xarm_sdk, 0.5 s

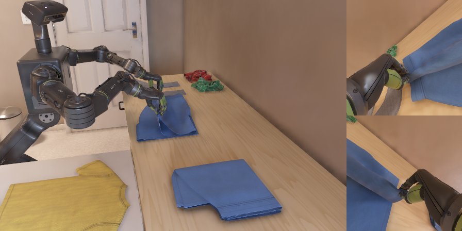R 495 -233 903, 29 -1 -96, 96 -2 29, 0, tips 16 36 125, 21 52 126, 7 50 126, -12 47 122, -28 49 109. L 562 198 838, 28 1 -96, -96 0 -28, 0, tips 15 -36 123, 22 -48 125, 5 -46 125, -12 -47 122, -28 -49 109. Base. Camera 309 -1420 1423, 18 89 -41, 98 -21 -2
right.set_servo_cartesian([494.7, -233.0, 902.8, 163.2, 0.2, 88.9])
right.set_gripper_position(0)
right.move_thumb(15.6, 36.1, 124.6)
right.move_index(21.0, 51.6, 126.0)
right.move_middle(6.7, 50.1, 126.0)
right.move_ring(-12.4, 47.4, 122.1)
right.move_little(-28.1, 48.9, 109.2)
left.set_servo_cartesian([561.9, 198.1, 837.8, -164.0, 0.7, -89.6])
left.set_gripper_position(0)
left.move_thumb(15.1, -35.8, 122.9)
left.move_index(22.0, -47.8, 124.9)
left.move_middle(4.8, -46.4, 124.9)
left.move_ring(-12.4, -47.4, 122.0)
left.move_little(-27.9, -49.4, 109.4)
base.move(0.0, 0.0, 0.0)

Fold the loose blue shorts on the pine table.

right.set_servo_cartesian([463.0, -233.7, 860.7, 154.0, 0.0, 89.0])
right.move_thumb(20.4, 73.6, 105.0)
right.move_index(19.0, 28.8, 115.0)
right.move_middle(4.8, 38.1, 119.7)
right.move_ring(-12.4, 47.2, 122.1)
right.move_little(-28.0, 48.9, 109.2)
left.set_servo_cartesian([559.2, 197.1, 827.3, -154.6, 0.7, -89.9])
left.move_thumb(19.8, -65.8, 108.7)
left.move_index(17.9, -27.8, 114.5)
left.move_middle(5.0, -37.1, 119.2)
left.move_ring(-12.4, -47.3, 122.0)
left.move_little(-27.7, -49.9, 109.4)
